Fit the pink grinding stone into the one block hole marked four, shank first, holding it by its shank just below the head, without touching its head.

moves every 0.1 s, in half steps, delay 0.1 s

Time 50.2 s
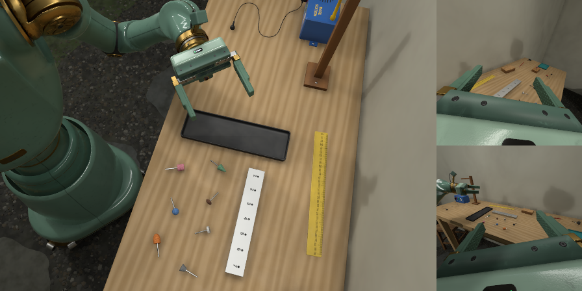C566 R408631258599507515516473405110e314683276 L506636328540506409409509461110e434677405

hold
R500494500e491492493 L500494500e501492506
R498482502e474472481 L498482502e502478518
R498468504e463452478 L498468502e501460524
R496458502e463438480 L498456502e503448526
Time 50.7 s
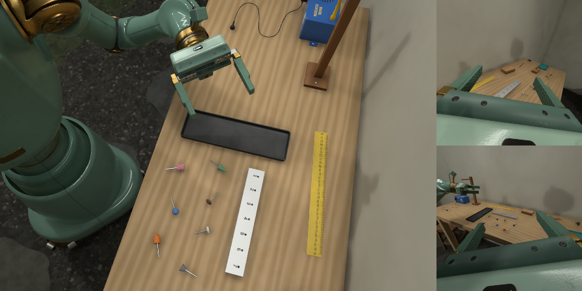C566 R408628258599507515516473405110e311680273 L506633328540506409409509461110e434675407

R498448502e467432478 L498448502e509444525
R498444502e475432475 L498444502500500498500e511446523
R500452500e480440484 L500452500e508452517
R500456500e483444490 L500456500e508454515
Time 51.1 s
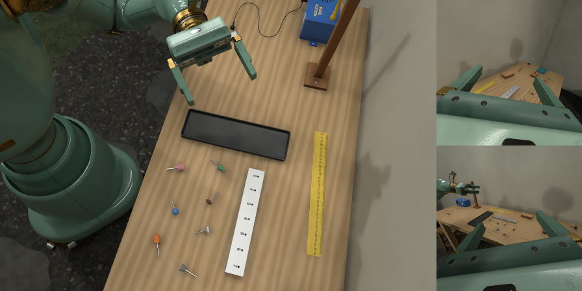C566 R407617258599507515516473405110e304666268 L506622328540506409409510461110e436663412

R500458500e483446494 L500458500e506454513
R500458500e483444494 L500458500e505454511
R500460500e483444494 L500458500e505454511
R498462500e483446496 L500462500e503456512
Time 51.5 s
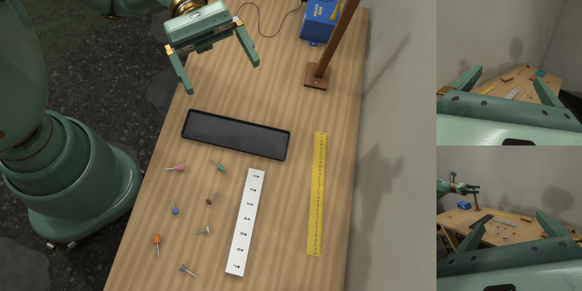C566 R408608258599507515516473405110e301653266 L506612328540506409409510461110e438653415

R500462498e483446494 L500462500500500502500e503456512
R500464498e483444494 L500462500e503456512
R500472500e480446498 L500472500e497456510
R500486500e482460498 L500486500e495470509
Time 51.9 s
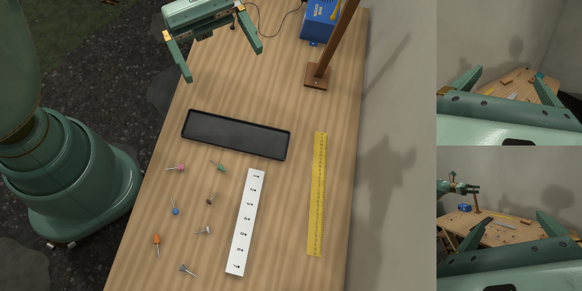C566 R408600258599507515516473405110e297641265 L506604328540506409409509461110e439643417

Re489482495 Le499488506
L500500500
hold
hold
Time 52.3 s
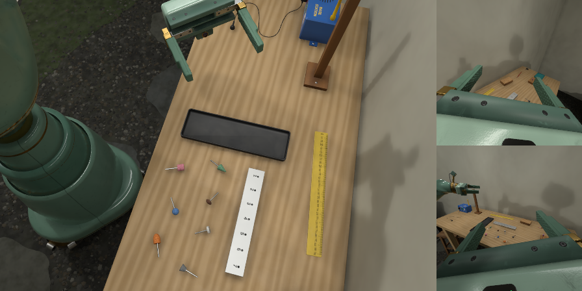C566 R408599258599507515516473405110e295636264 L506604328540506409409509461110e438639419

hold
L500500496500500502500
L496510484499504510500
L490524467499510524500
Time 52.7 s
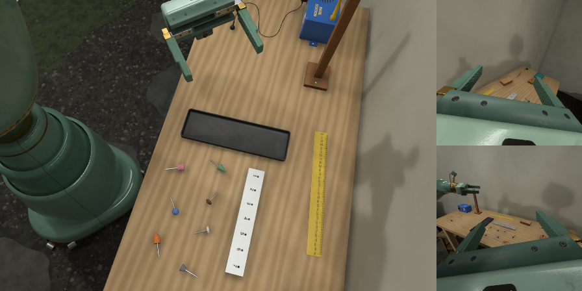C566 R408599258599507515516473405110e295636264 L506604327540507408408508461110e438639419

L480538448501518542500
L469554431505522558500e545502470
L456568419510524569500e551504459
L441578414520524580500e561496458
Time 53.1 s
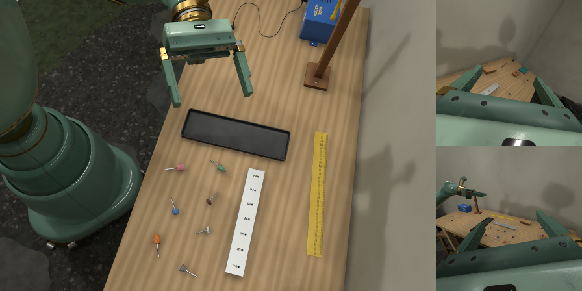C566 R408599258599507515516473405110e295636264 L501614314521520404407475474110e445640414

L430588420533522587500e569488457
L426596436547518589500e571482455
L424602457561510587500
L431602480574498580500
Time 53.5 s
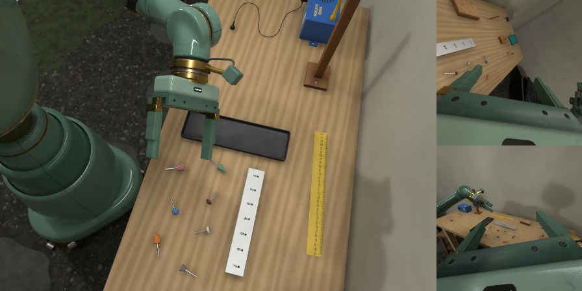C566 R408599258599507515516473405110e295636264 L486634298485548414436429471110e459638404

L442598507585488570500
L459590531588478558500
L478578547588470544500e555456473
L493564557584466532500e552454478
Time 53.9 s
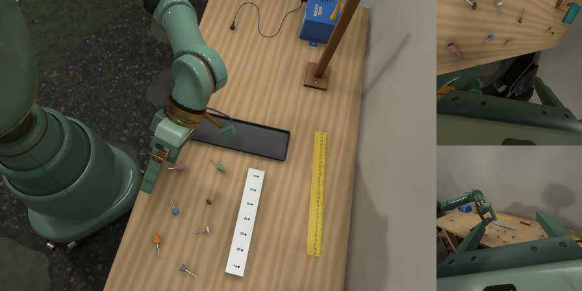C566 R408599258599507515516473405110e295636264 L475656301461578451480441422110e472631396

L503548560575464521500e540458483
L509534555564468512500e531466486
L510522547549474506500e523474489
L508514533532482502500e513482494
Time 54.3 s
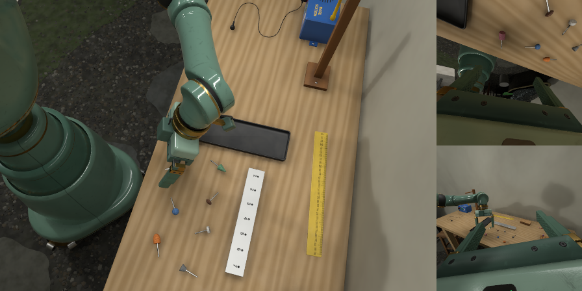C566 R408599258599507515516473405110e295636264 L476666313457589486509489401110e481622392

L504506518516490502500e508490497
hold
hold
hold
hold
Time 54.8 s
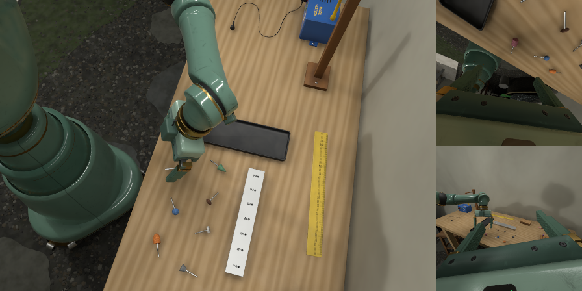C566 R408599258599507515516473405110e295636264 L477667317456590493516500401110e483620391

hold
L494530499500502500460
L489564495500504500460
R500500500 L491576495500504498460
L494572497500504498460
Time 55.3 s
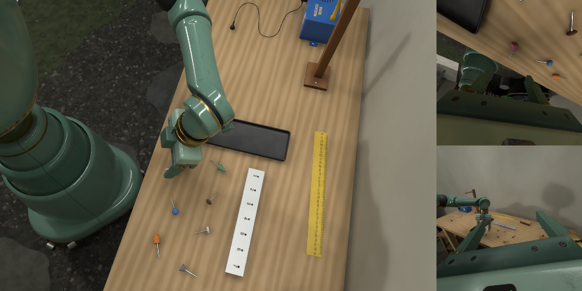C566 R408599258599507515516473405110e295636264 L475677316456590494514500401058e482623390

L494554499500504500467
L498532500
L500514500
L500506502
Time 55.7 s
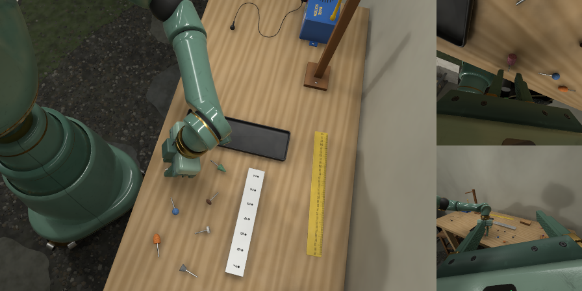C566 R408599258599507515516473405110e295636264 L475687316456590495512500401025e479627387

L500502500
L500500500
hold
hold
hold
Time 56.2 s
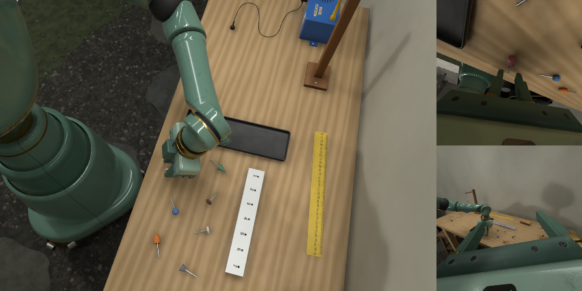C566 R408599258599507515516473405110e295636264 L475687316456590495512500401025e478627387

hold
L504506503500498500494
L507512505
L504510503500498500500
L504506502
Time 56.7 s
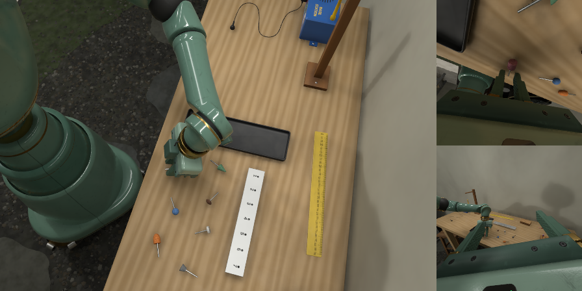C566 R408599258599507515516473405110e295636264 L476689316456590494513500401019e478628388

hold
L500500500
L498500500500500500481
hold
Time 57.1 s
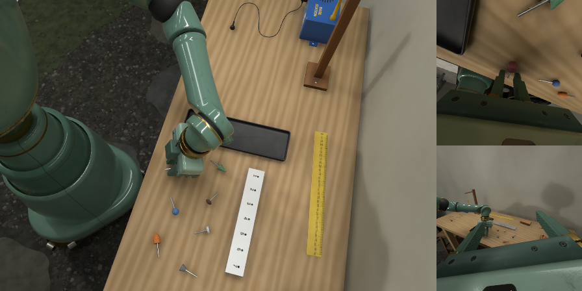C566 R408599258599507515516473405110e295636264 L476690316456590494514500401019e478628388

hold
hold
L500498500
L500488500
L500472500
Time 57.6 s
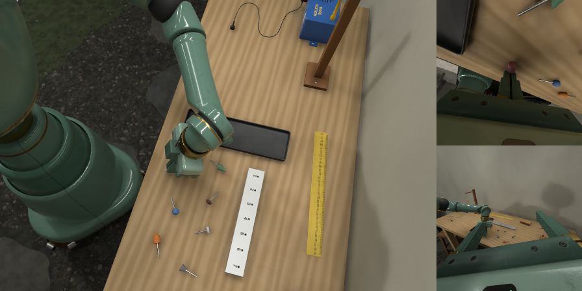C566 R408599258599507515516473405110e295636264 L476690316456590494514500401002e478628388

L500446502e511484509
L500424502e517476510
L500418500e521470508
L500424500e521472504
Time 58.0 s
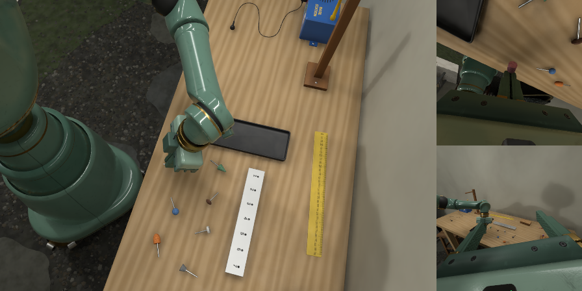C566 R408599258599507515516473405110e295636264 L476679316457590494514500401002e480624390

L500454500
L498486500
hold
hold
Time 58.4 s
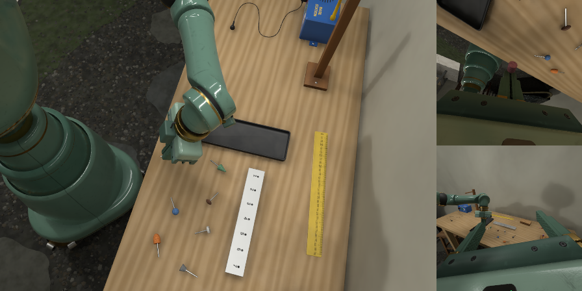C566 R408599258599507515516473405110e295636264 L476669316456590494514500401002e483621390

L505504487491506495500
L511508474481512490500
L514510466474514489500
L515510460470516487500
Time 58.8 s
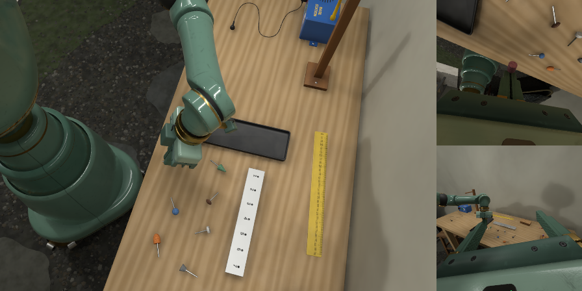C566 R408599258599507515516473405110e295636264 L478670313460591488507490401002e483621390

L517510458468516484500
L519508459468516482500
L521508459470516482500
L521508461472516481500
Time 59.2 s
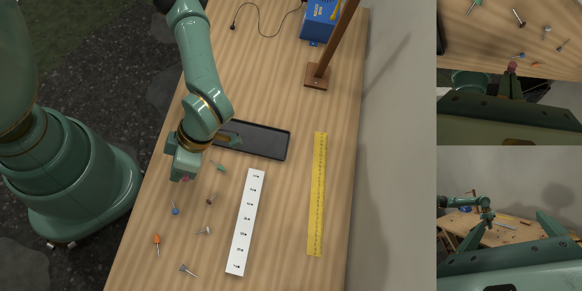C566 R408599258599507515516473405110e295636264 L481672303468590472492468406002e481624389

L524504463471516479500
L524502463471514477500
L524502465473514475500
L526502467473514475500
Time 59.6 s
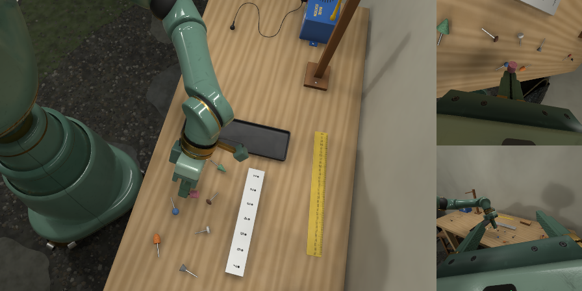C566 R408599258599507515516473405110e295636264 L487673295477587457474452416002e478627388

L528500468473512475500
L529500472475510473500e482518502
L531498474476510471500e482518502
L531498476478510468500
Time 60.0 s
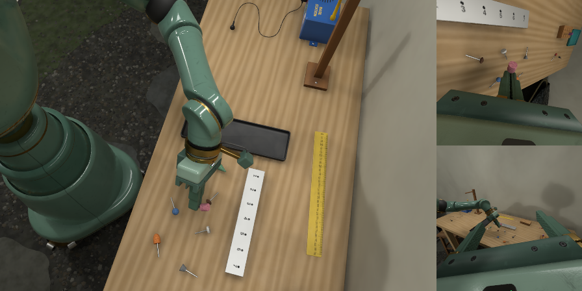C566 R408599258599507515516473405110e295636264 L493673288489581442456444430002e475630389

L532498480480510468500
L532498484480508468500
L535496488482506466500
L535496492483506464500
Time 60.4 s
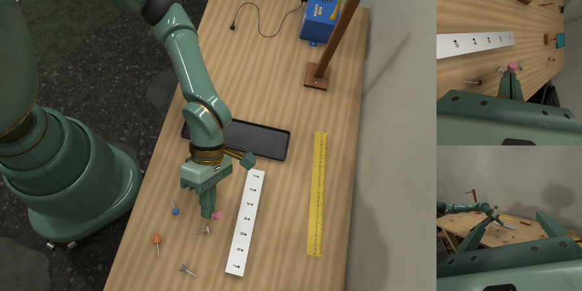C566 R408599258599507515516473405110e295636264 L500673284503572431438447442002e473633389

L535498494485504463500
L536498498488502465500
L537498504492502465500
L537498508493502463500
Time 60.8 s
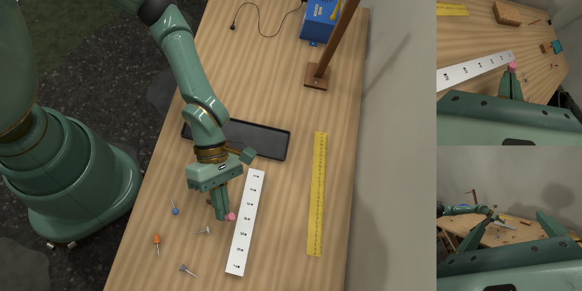C566 R408599258599507515516473405110e295636264 L508672282519562423423461450002e470635391

L536498512493500461500
L534498514495498462500
L530500516498498466500
L526502517500498468500
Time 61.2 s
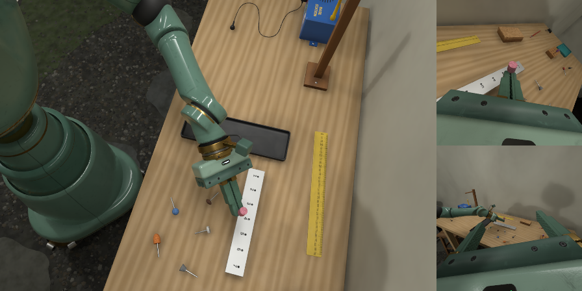C566 R408599258599507515516473405110e295636264 L516672285534551421415482451002e466637393

L520502516501498476500
L514500512502498482500e476516499
L509500509501498488500e475516495
L505500505501498492500e481512496
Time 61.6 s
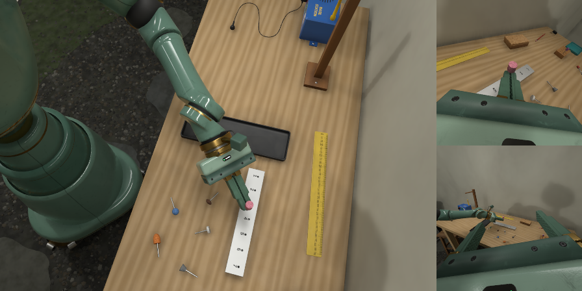C566 R408599258599507515516473405110e295636264 L520672288544545422413498450002e462640394

L504500503
Le489508495
hold
hold
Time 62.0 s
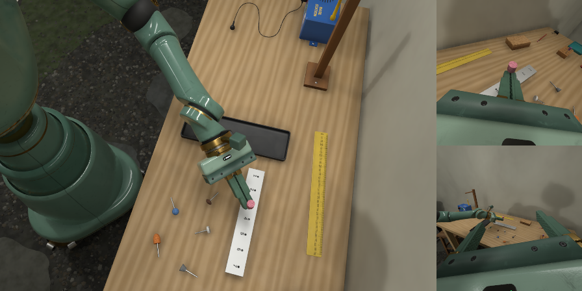C566 R408599258599507515516473405110e295636264 L521673288545544422414500450002e459642393

hold
hold
hold
hold
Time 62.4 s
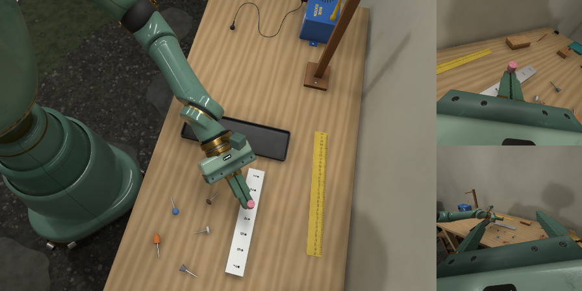C566 R408599258599507515516473405110e295636264 L521673288545544422414500450002e458642393

hold
hold
L500504500
L501528492e487512479
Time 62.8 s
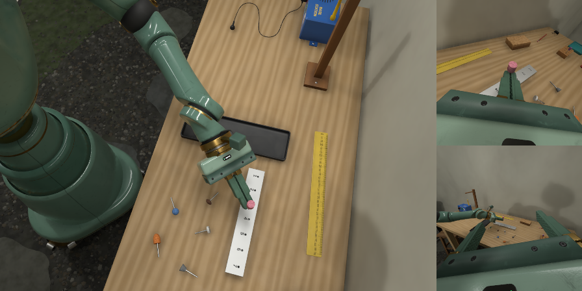C566 R408599258599507515516473405110e295636264 L521673288545544422414500450002e458642393

L504552481e483518464
L504546483e490512471
L501528494e496504486
L500514500e499500494
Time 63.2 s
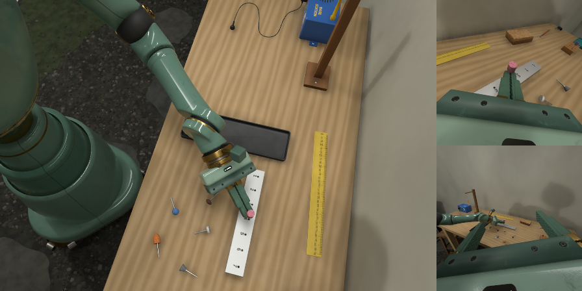C566 R408599258599507515516473405110e295636264 L521682285545544422414500450002e456645388

L498508500e500500498
hold
L500500500
hold
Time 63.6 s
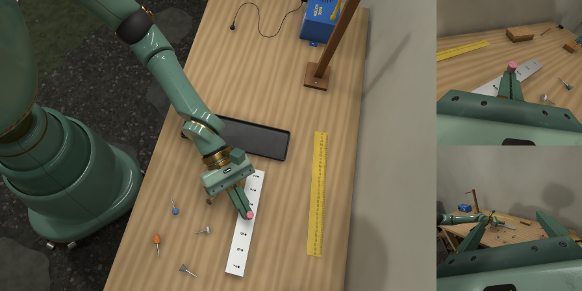C566 R408599258599507515516473405110e295636264 L521683285545544422414500450002e456645387

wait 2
L500502502
L502502502
L502502500
L502502498
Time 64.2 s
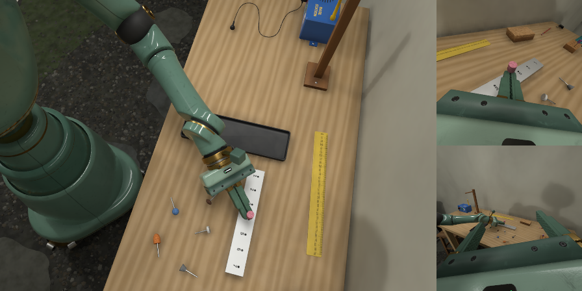C566 R408599258599507515516473405110e295636264 L521684285545544423414500450002e457645387

L500504500
L500504500
L500506500
L500506500
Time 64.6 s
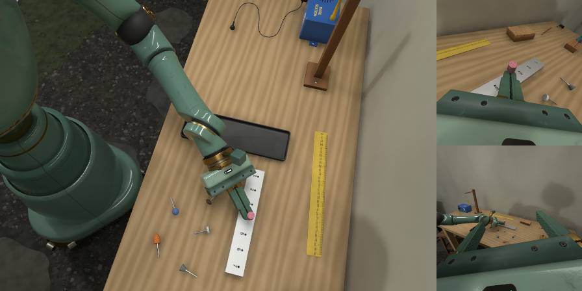C566 R408599258599507515516473405110e295636264 L522684285545544423414500450002e457645387

L498504502e491506495
L498502500e489508493
L500502500
L500502500502500500500
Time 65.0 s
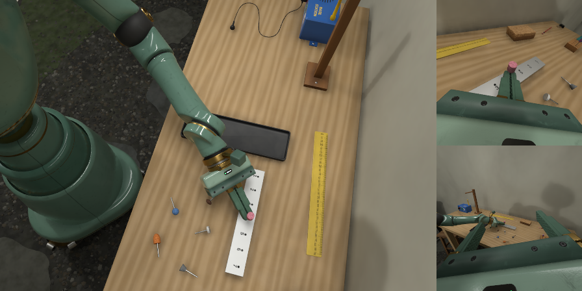C566 R408599258599507515516473405110e295636264 L522685285545544422414500450002e456645386

hold
hold
L500500500500500500509
L500496500
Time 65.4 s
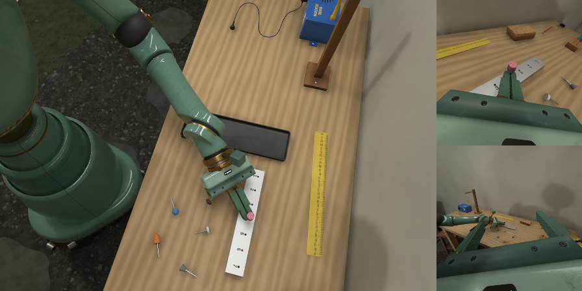C566 R408599258599507515516473405110e295636264 L522685285546544423414501450002e455646386

L502496498500500500509
L502498496500500500509
L502498496500500500509
L500498498500500500509
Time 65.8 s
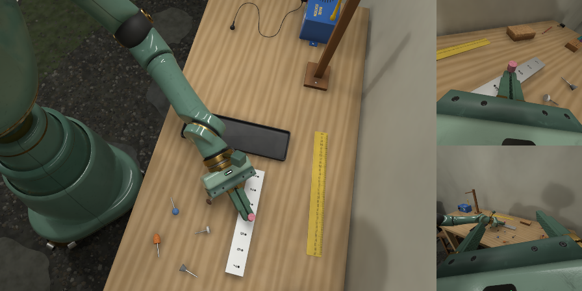C566 R408599258599507515516473405110e295636264 L522685285545544423414501450003e456646385

L500498498500500500509
L500498500
hold
hold
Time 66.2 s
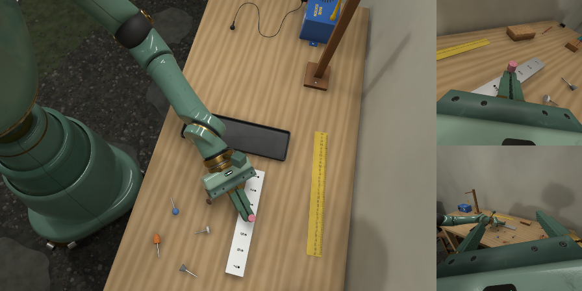C566 R408599258599507515516473405110e295636264 L522685284545545423414501450003e456646385

hold
L500500500
hold
hold
hold
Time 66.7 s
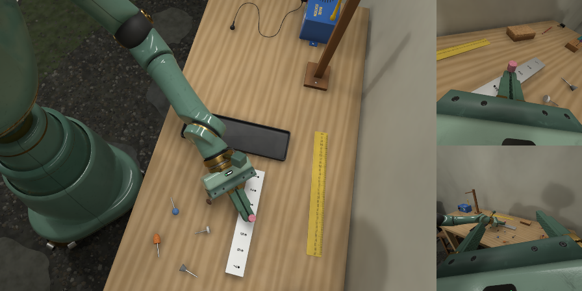C566 R408599258599507515516473405110e295636264 L522685284545544423414501450003e456646385

L500498498
hold
hold
L500498500498500500509
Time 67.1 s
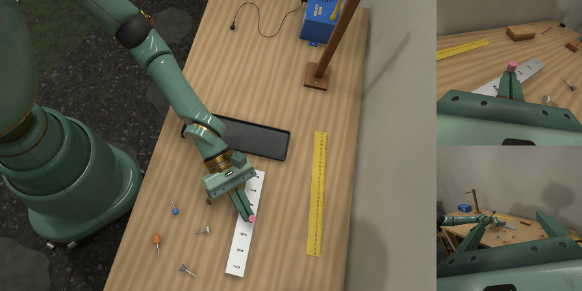C566 R408599258599507515516473405110e295636264 L522685284545545423414501450003e456646385

hold
L500500500
hold
hold
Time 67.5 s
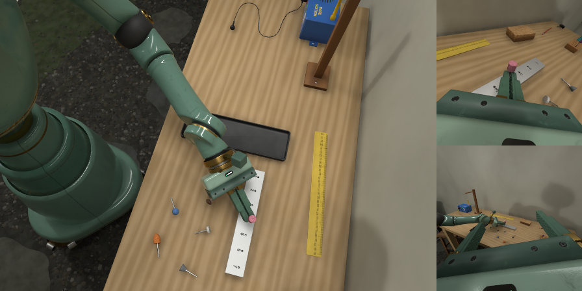C566 R408599258599507515516473405110e295636264 L522685284545544423414500449003e456646385

hold
hold
L500500500500500500527
hold
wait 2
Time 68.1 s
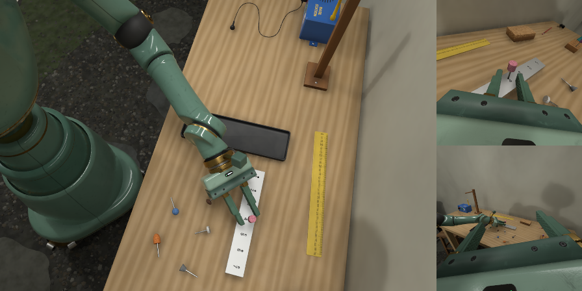C566 R408599258599507515516473405110e295636264 L522685284545544423414500449030e456646385

L494492513500500500530
L484480532
L473462546
L470442552
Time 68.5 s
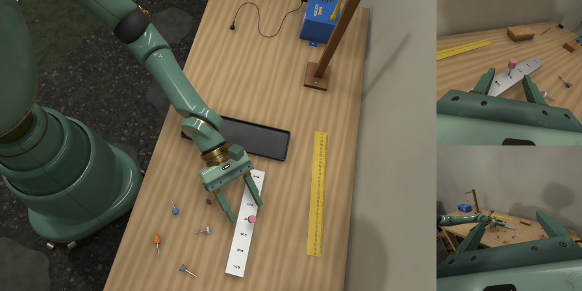C566 R408599258599507515516473405110e295636264 L520682289545544423414500449060e454646388

L472432550
L477436543
L483454528
L493478511
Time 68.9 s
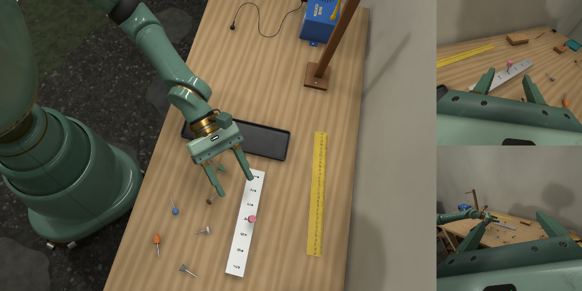C566 R408599258599507515516473405110e295636264 L514669299545544423414500449060e449644401

hold
hold
hold
L510532481500500500497
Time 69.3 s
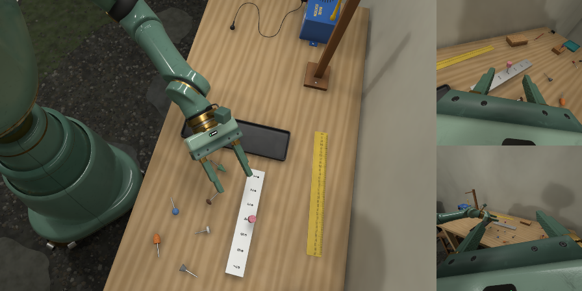C566 R408599258599507515516473405110e295636264 L513667299545544422414500450060e449644403

L523564459500500500496
L530574446
L531568444502500500497
L525544455
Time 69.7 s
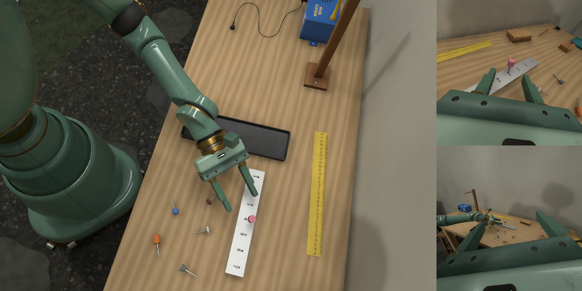C566 R408599258599507515516473405110e295636264 L519680290545544423414500450053e451646394

L515522472500500500497
L506510487
L503504494500500500497
hold
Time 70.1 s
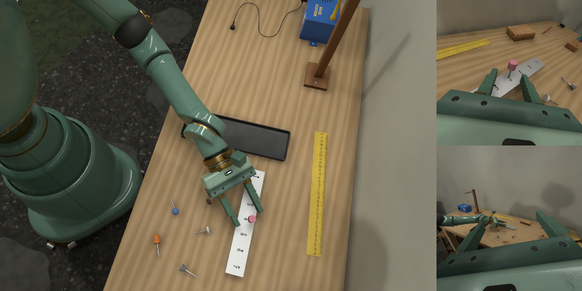C566 R408599258599507515516473405110e295636264 L522685285545544423414500450047e455646385

L502498498500500500497
L500498500
L500500502500500500497
hold
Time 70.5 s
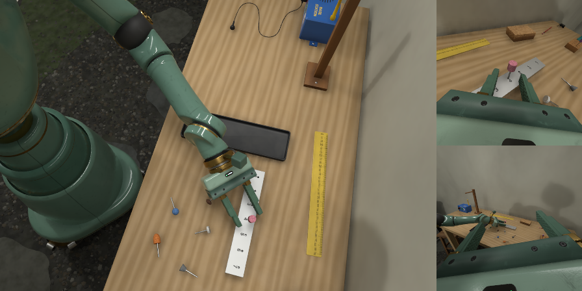C566 R408599258599507515516473405110e295636264 L522685284545544423414500450041e455646384

L500498500500500500497
hold
L500498500500500500497
hold
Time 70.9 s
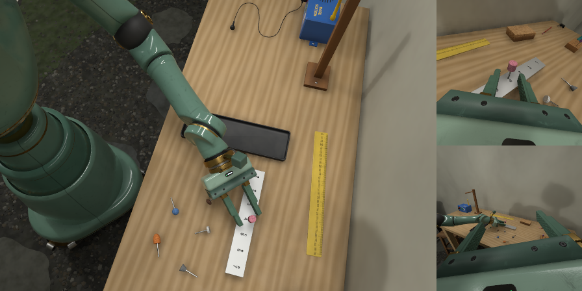C566 R408599258599507515516473405110e295636264 L522685284545544423414500450035e455646384

L500500500500500500497
hold
L498500500500500500497
hold
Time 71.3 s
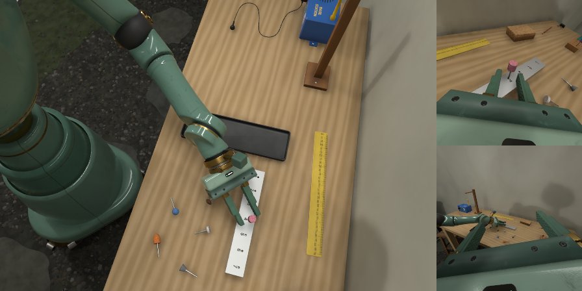C566 R408599258599507515516473405110e295636264 L522685284545544423414500450029e456646384

L500498502500500500497
hold
L500500500500500500497
hold
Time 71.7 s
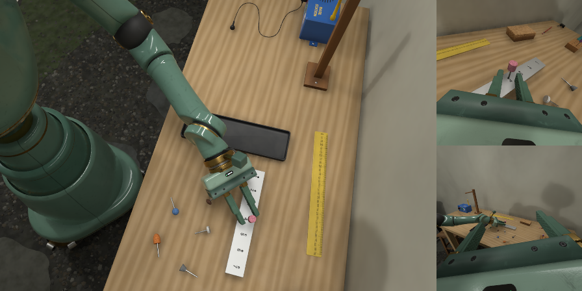C566 R408599258599507515516473405110e295636264 L522685284545544423414500450023e455646384

L500498500500500500497
hold
L500500500500500500497
hold
